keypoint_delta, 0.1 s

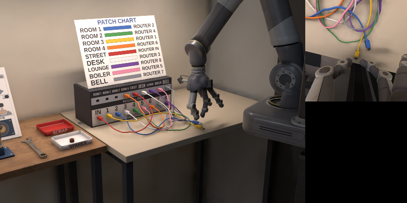R 199 533 1557, 6 100 -6, 66 0 75, 21, tips 0 -24 176, 30 125 157, 0 21 178, -30 124 157. Base. Camera 604, 0 29 96, 100 0 0

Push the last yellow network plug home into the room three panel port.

R498512506496500499503500504t500500500i500500500m500501500r500500500 B500500500
